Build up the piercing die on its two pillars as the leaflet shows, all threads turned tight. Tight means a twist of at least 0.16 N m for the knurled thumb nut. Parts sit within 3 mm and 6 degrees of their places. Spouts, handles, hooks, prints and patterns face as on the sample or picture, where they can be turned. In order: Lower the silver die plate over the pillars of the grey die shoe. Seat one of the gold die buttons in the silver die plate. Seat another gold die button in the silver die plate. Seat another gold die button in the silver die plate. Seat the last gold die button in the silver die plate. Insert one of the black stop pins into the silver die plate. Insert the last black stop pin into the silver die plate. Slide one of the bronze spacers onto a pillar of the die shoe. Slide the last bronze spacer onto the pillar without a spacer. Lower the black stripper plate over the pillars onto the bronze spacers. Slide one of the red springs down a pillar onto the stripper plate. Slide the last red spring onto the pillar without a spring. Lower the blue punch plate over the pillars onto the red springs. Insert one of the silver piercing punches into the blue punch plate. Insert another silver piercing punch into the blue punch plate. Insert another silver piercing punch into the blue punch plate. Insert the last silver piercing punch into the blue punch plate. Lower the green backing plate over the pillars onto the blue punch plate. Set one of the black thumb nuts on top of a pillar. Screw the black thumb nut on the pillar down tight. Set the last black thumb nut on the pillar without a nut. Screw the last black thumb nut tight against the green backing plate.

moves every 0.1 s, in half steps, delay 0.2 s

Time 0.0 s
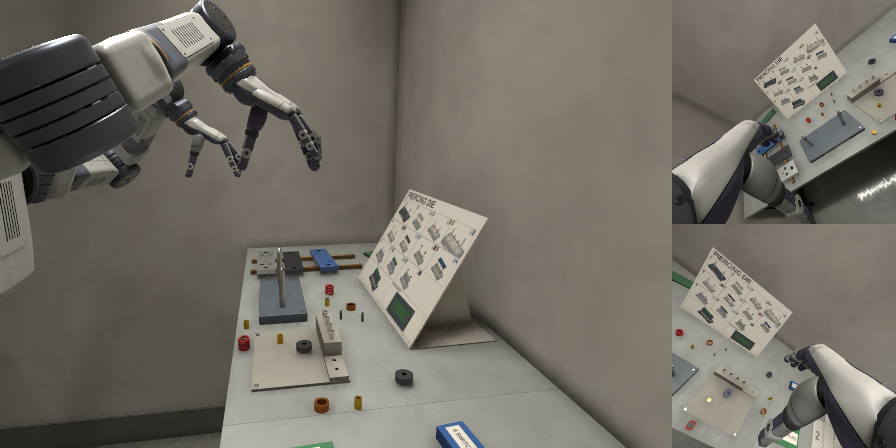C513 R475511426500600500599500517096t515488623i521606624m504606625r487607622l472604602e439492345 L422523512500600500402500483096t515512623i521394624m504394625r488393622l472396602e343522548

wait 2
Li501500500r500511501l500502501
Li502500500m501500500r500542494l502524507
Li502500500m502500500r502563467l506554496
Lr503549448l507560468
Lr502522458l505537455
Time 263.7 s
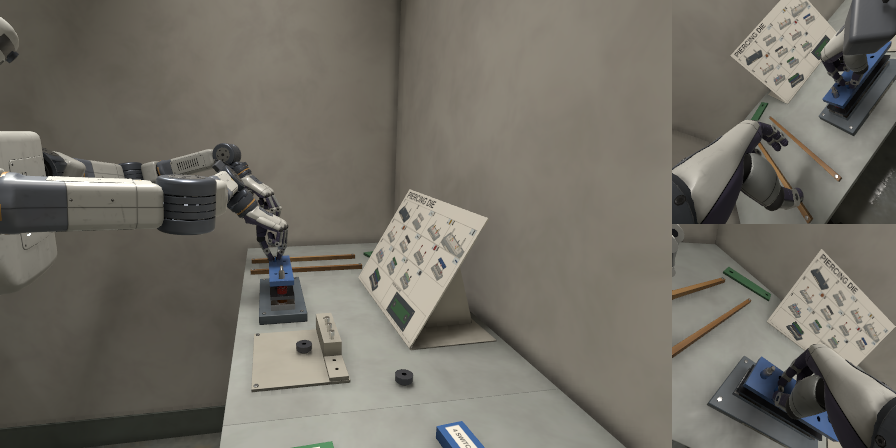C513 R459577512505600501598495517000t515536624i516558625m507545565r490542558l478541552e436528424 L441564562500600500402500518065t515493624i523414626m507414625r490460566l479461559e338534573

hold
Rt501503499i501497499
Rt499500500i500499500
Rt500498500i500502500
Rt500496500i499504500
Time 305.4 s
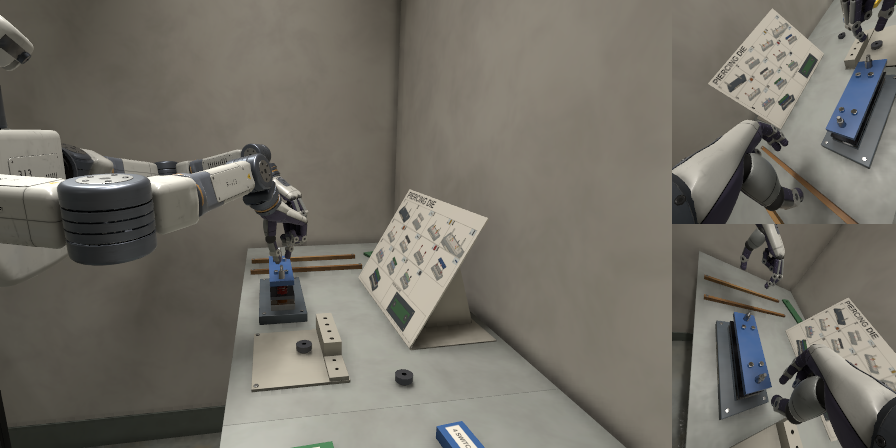C513 R471565466503600504559495581008t515530624i515563625m507543574r490540566l478539559e428522368 L469564544500600500410500544065t515493624i523414626m507414625r490460566l479461559e370534582

B494539417
B491540415
B489540414
B487540414
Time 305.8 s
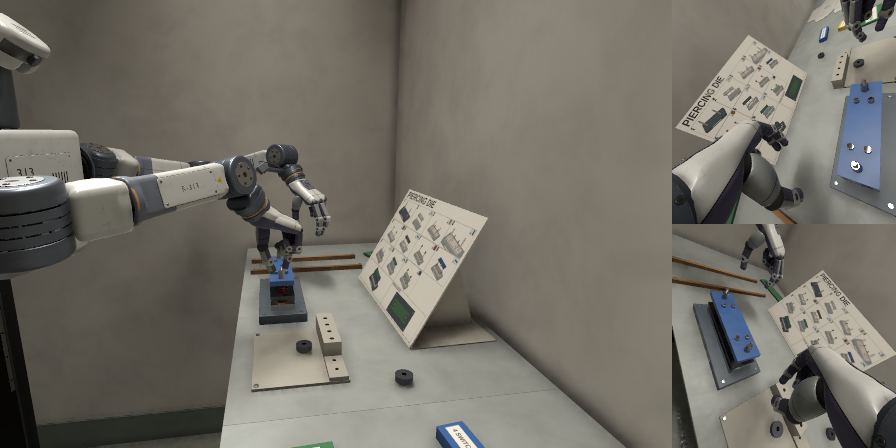C513 R468565448503600503576495565008t515530624i515563625m507543574r490540566l478539559e405522362 L485564524499600500423500564065t515493624i523414626m507414625r490460566l479461559e397534584

B484539414
B482536418
B481533420
B481529425
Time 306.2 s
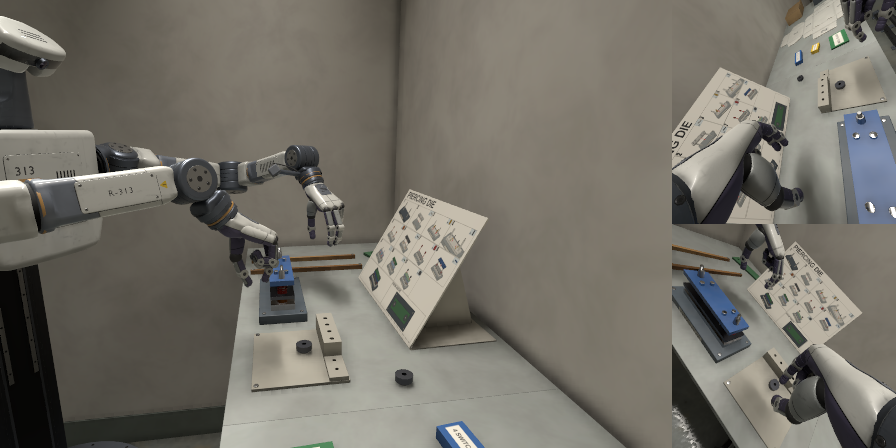C513 R459565432504600502588495547008t515530624i515563625m507543574r490540566l478539559e375522362 L491564503499600500438500579065t515493624i523414626m507414625r490460566l479461559e421534579

B481526429
B481522436
B483519443
B485516451
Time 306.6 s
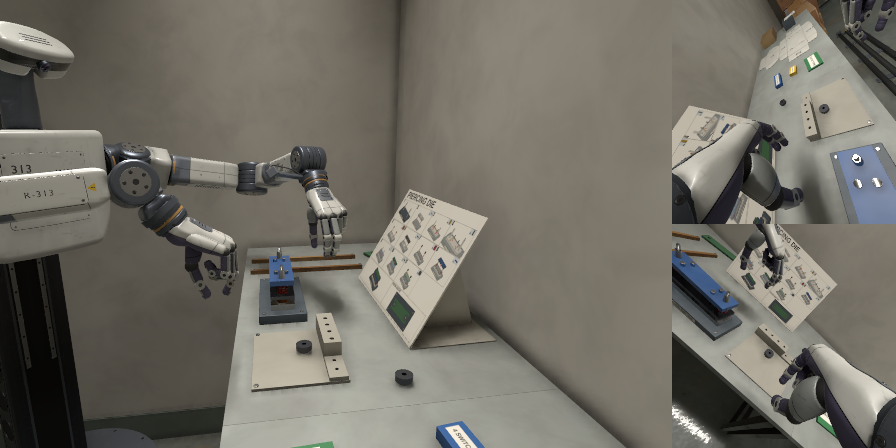C513 R442565417505600501596495526008t515530624i515563625m507543574r490540566l478539559e348522367 L489564479499600500457500590065t515493624i523414626m507414625r490460566l479461559e437534569

B487512459
B490508469
B493505478
B496503489
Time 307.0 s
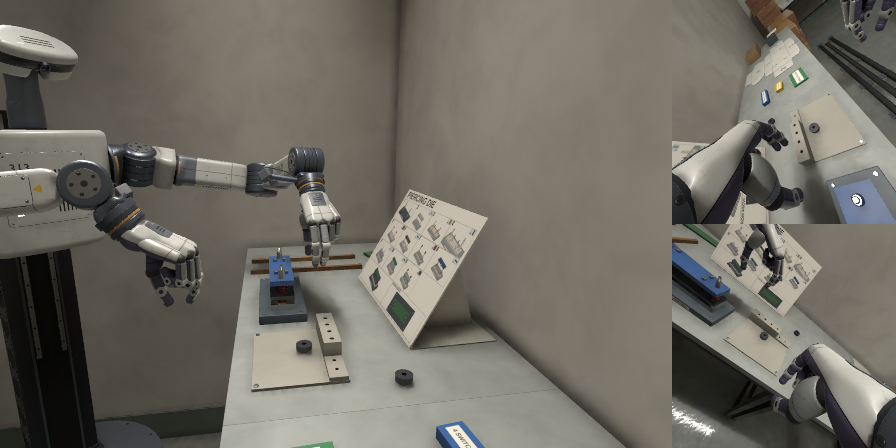C513 R432565411505600501599495516008t515530624i515563625m507543574r490540566l478539559e331522372 L486564467500600500467500594065t515493624i523414626m507414625r490460566l479461559e444534562

hold
hold
hold
hold
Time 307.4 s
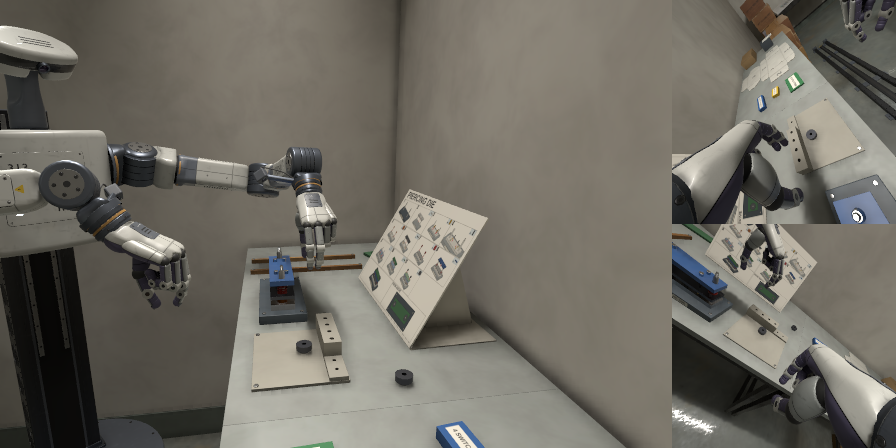C513 R430565410504600501599495515008t515530624i515563625m507543574r490540566l478539559e328522373 L485564465500600500469500595065t515493624i523414626m507414625r490460566l479461559e445534561

hold
hold
hold
L506478513500492500500t500503500i500497500m500497500
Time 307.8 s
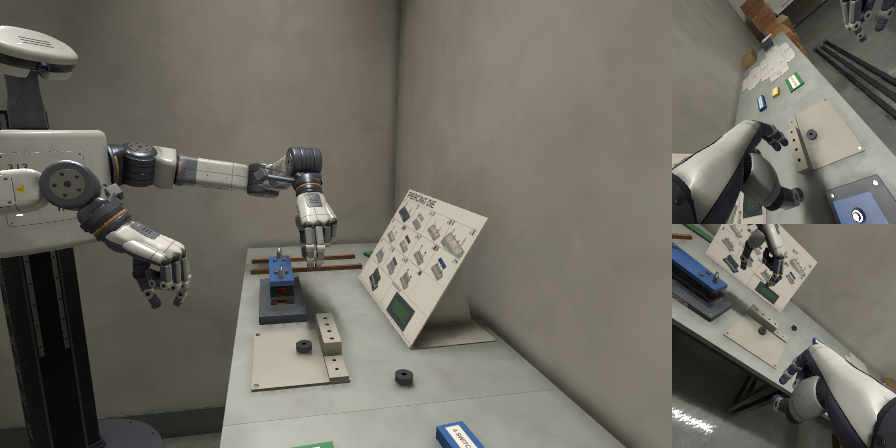C513 R430565410505600501599495515008t515530624i515563625m507543574r490540566l478539559e328522373 L485564465500600500469500595065t515493624i523414626m507414625r490460566l479461559e445534561

L514458529500482500500
L527452557500472500500
L534470579500466500500
L545486601500462500500
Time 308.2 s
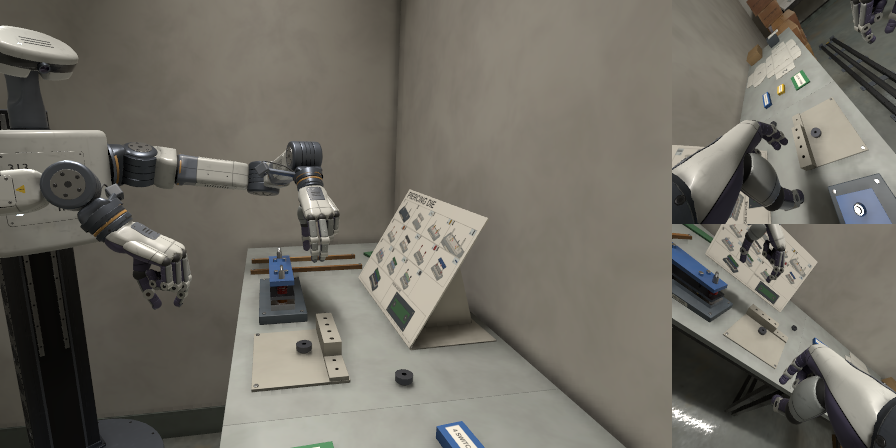C513 R430565410505600501599495514008t515530624i515563625m507543574r490540566l478539559e328522373 L488557472500600500457500590070t515496624i523411626m507411625r490460566l479461559e444531564

L550496610500464500500
L551498614500464500500
L551500612500466500500
L551500612500466500500
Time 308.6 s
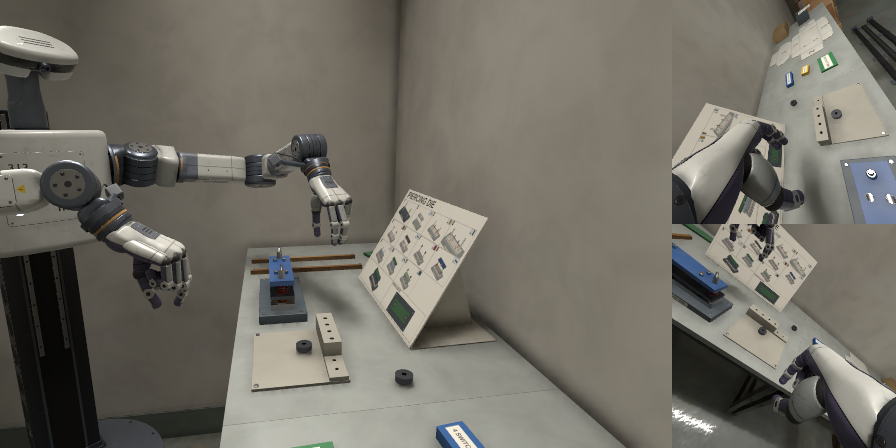C513 R430565410505600501599495515008t515530624i515563625m507543574r490540566l478539559e328522373 L496556490500600499439500579070t515496624i523411626m507411625r490460566l479461559e438527576

L553500613500466500500
L551500614500466500500
L551500614502464499500
L551500612502464499500
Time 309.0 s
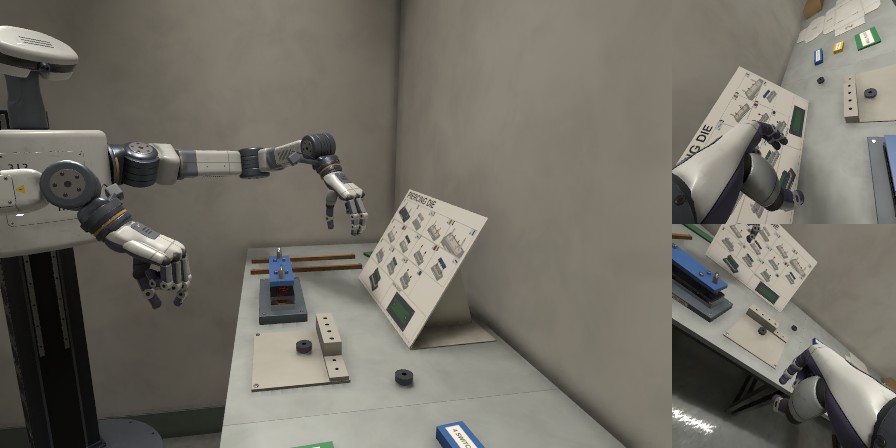C513 R430565410505600501599495514008t515530624i515563625m507543574r490540566l478539559e328522373 L506556511500600499423500564070t515496624i523411626m507411625r490460566l479461559e432522586

L551500612502466499500
L551500612500466500500
L551500612500466500500
L551502614500466500500
